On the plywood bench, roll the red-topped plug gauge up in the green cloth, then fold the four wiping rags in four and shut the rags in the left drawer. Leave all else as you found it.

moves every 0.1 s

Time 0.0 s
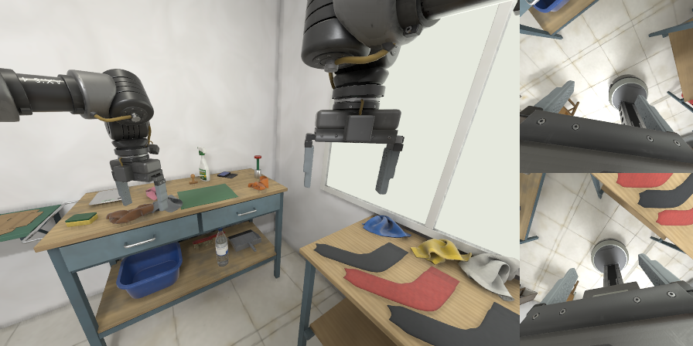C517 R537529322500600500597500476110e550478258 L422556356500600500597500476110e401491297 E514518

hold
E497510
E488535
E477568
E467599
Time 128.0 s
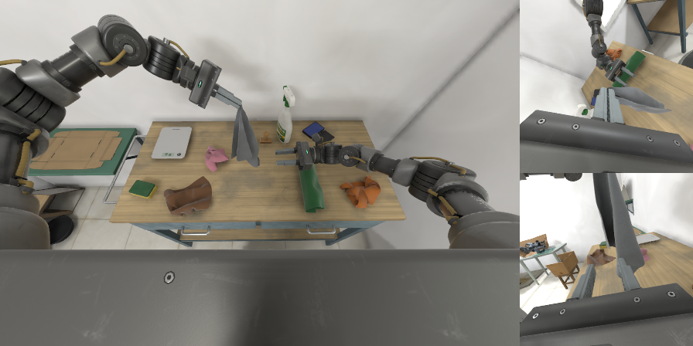C559 R516638353400506495495500600041e614597304 L485583362585552489448576462001e385552319 E500559

hold
hold
hold
hold
hold
hold
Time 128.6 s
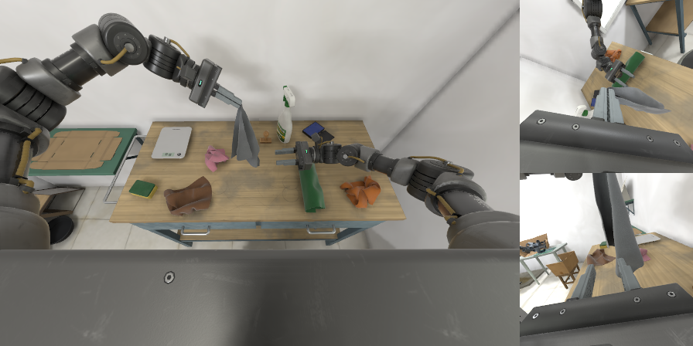C559 R515638353400506495495500600041e614597304 L485583361585552488448576462001e386552320 E500559

hold
hold
hold
hold
hold
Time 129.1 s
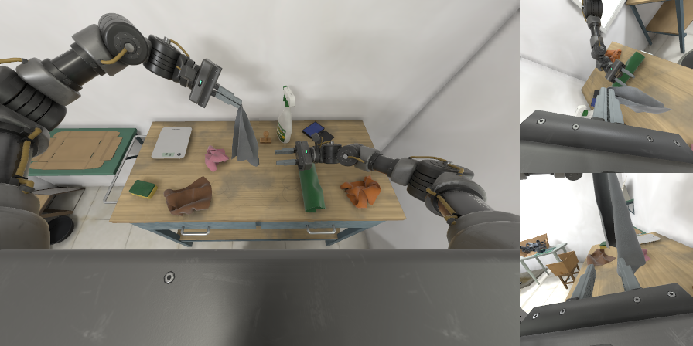C559 R515638353400506495495500600041e614597304 L485583361585552488448576462001e386552320 E500559

hold
hold
hold
hold
hold
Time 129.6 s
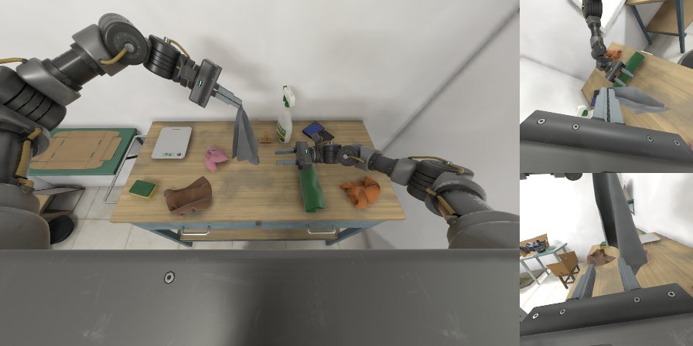C559 R515638353400506495495500600041e614597304 L485583361585552488448576462001e386552320 E500559

hold
hold
R496499500500500500497
R492499500500499501495
R485499501500498501500
R478500501500497501494
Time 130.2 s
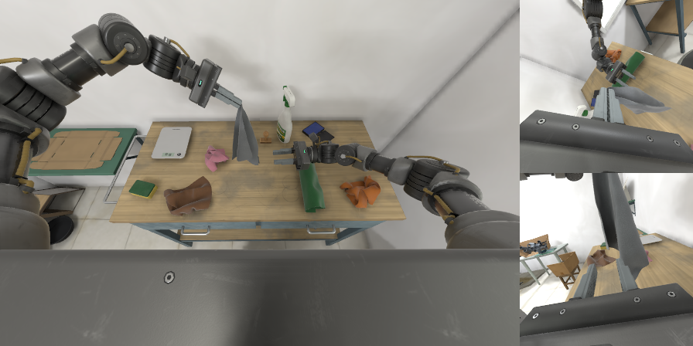C559 R512638353400505494494500600036e612598305 L485583362585552488448576462001e386552320 E500559

R471499501500496501500
R468499501500496501497
R471499500500497500500
R475500499
R480500499
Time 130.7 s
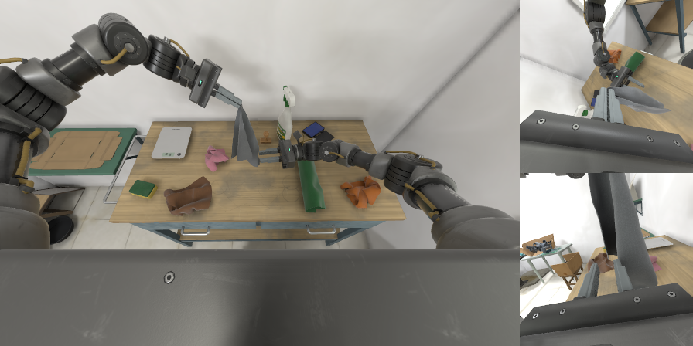C559 R498637353401504488488500599027e601600310 L485583361585552488448576462001e386552320 E500559

R482500499
R483500499
R484500498
R486501498
R489501498
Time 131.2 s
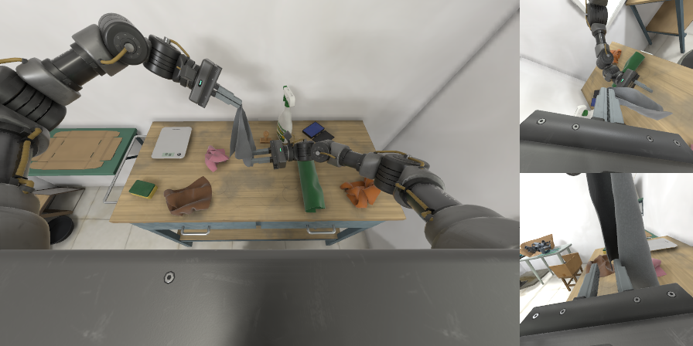C559 R490638353401504488488500599027e595601312 L485583361585552488448576462001e386552320 E500559

R493501498
R497500498
hold
hold
hold
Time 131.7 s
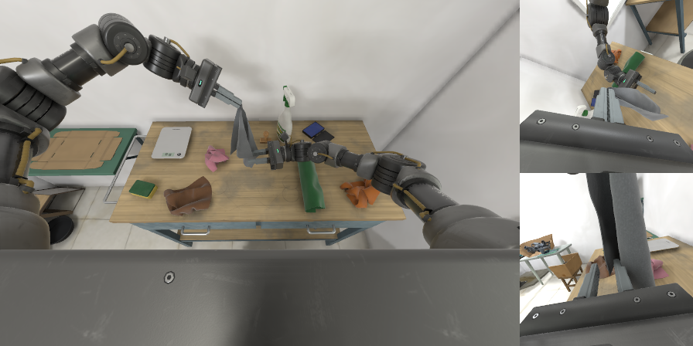C559 R488638352401504488488500599027e594602312 L485583361585552488448576462001e386552320 E500559

hold
hold
R500500500
hold
hold
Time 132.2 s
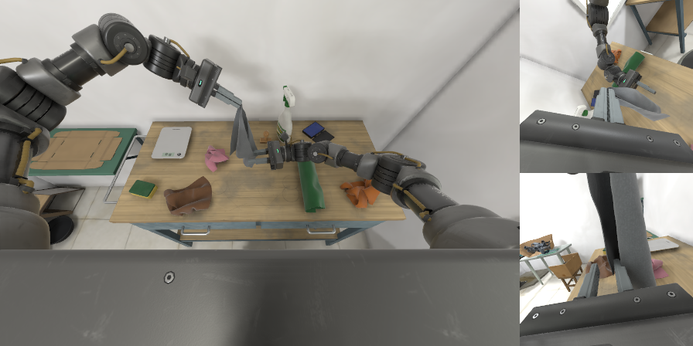C559 R488638352401504488488500599027e594602312 L485583361585552488448576462001e386552320 E500559

hold
hold
hold
hold
hold
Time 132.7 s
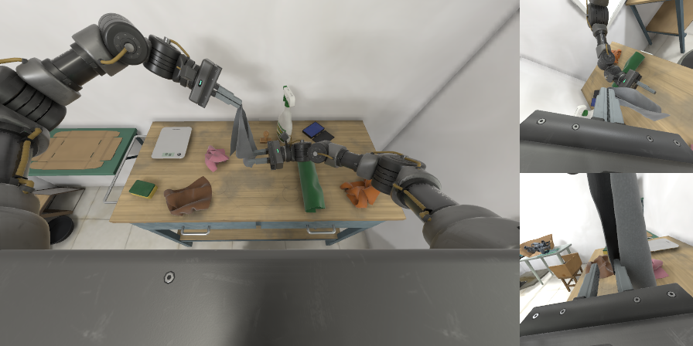C559 R488638352401504488488500599027e594602312 L485583361585552488448576462001e386552320 E500559

hold
hold
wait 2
R500500500500500500497
hold
R500500500500500500492
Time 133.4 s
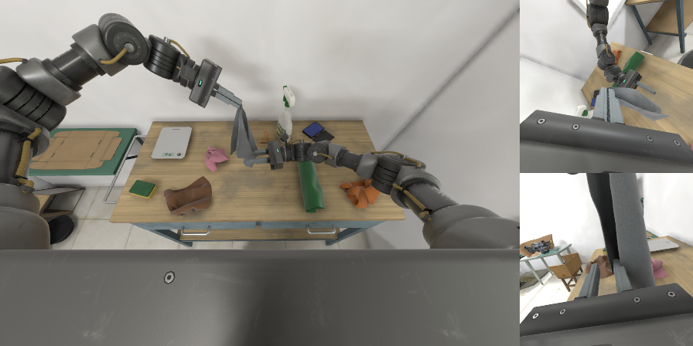C559 R488638352401504488488500599024e594602312 L485583361585552488448576462001e386552320 E500559

R500500501
R500500501500500500491
R500500502
R500500502500500500497
R500500502
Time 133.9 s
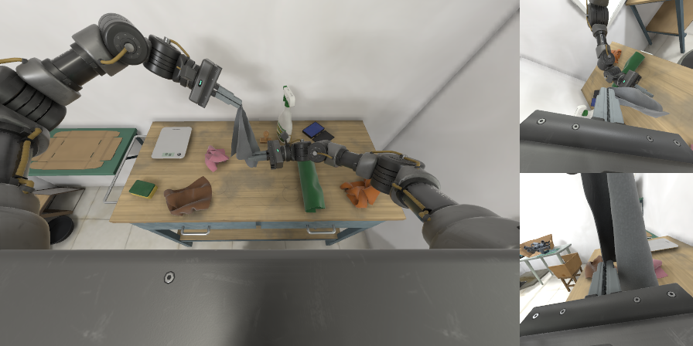C559 R488638353401504489489500599003e593602312 L485583361585552488448576462001e386552320 E500559

R500499501500500500497
R500499501
hold
hold
hold
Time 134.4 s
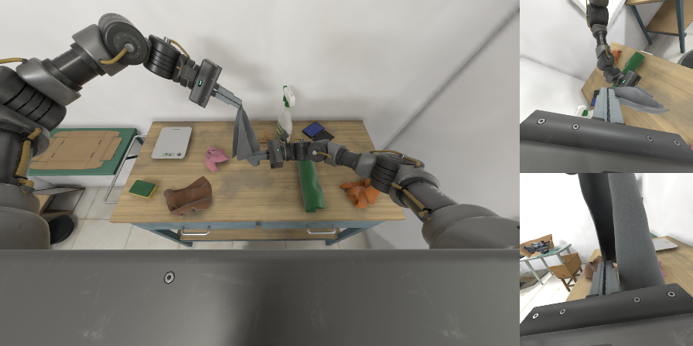C559 R488638354401504489489500599002e593601313 L485583361585552488448576462001e386552320 E500559

R500500500
hold
hold
hold
hold
hold
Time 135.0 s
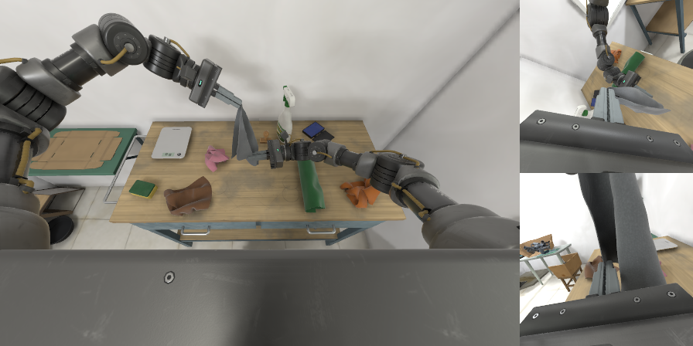C559 R488638354401504489489500599002e593601313 L485583361585552488448576462001e386552320 E500559

hold
hold
hold
hold
hold
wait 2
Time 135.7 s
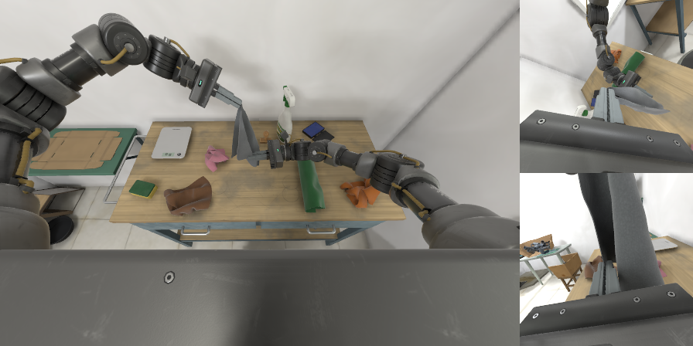C559 R488638354401504489489500599002e593601313 L485583361585552488448576462001e386552320 E500559

R502499500501501499500 L498500500500499500500
R506498500502501496500e510492502 L497500500500497501500
R511497501504503493500e519486502 L494501499500494501500
R515496502505504490500 L493501498499492501500
R518495501507506487500 L490503498499489501500
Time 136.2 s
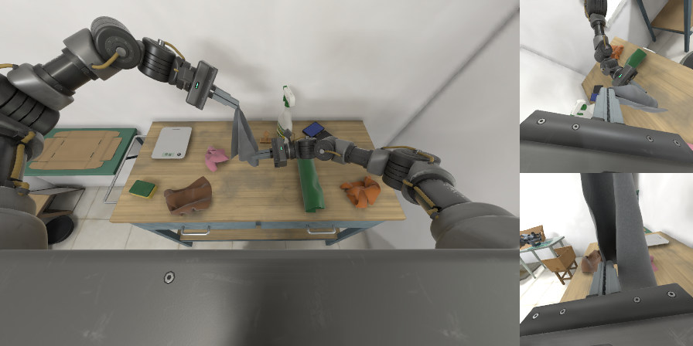C559 R492637354401515494493495600002e600597313 L483584361585553495450575457001e382553317 E500559

R521493502508506485500 L489504498499488502500e482503486
R522492502509507484500 L489504497498487502500
R523491502509507484500 L490505496498487502500
R522490502509507484500 L491507496498487502500
R522489503509507484500 L491508496499486502500
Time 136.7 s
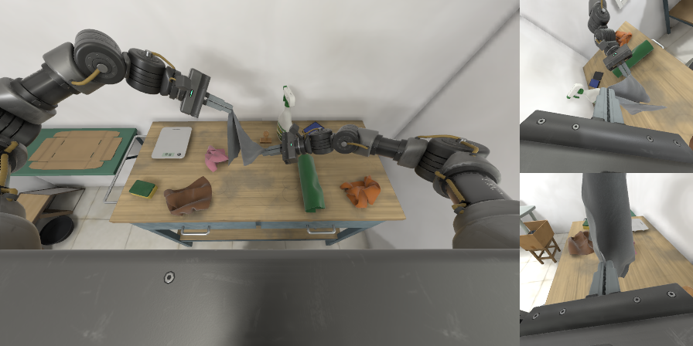C559 R502633355408539508501482598002e614585312 L478586360582556511458573445001e374555311 E500559

R521488502509507483500 L491509495499486502500
R521487501508507483500 L491510493498487502500
R520486500508507484500 L492512493498487502500
R520486500509507484500 L493514493498487502500
R519487499509506484500 L494516493498487502500
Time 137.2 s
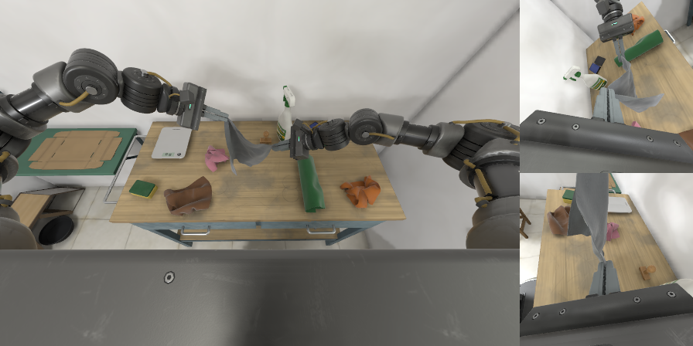C559 R514626356427562528506465593002e621572312 L474593357575559530471569434001e369558306 E500559

R518486499508506483500 L495516493498486502500
R515487499508507483500e495472511 L497517493498486502500
R513487498509507483500e490471514 L498518494499486502500
R512488497509507484500e485473515 L499519494499487502500
R512488496509508484500e480470519 L500520494498487502500
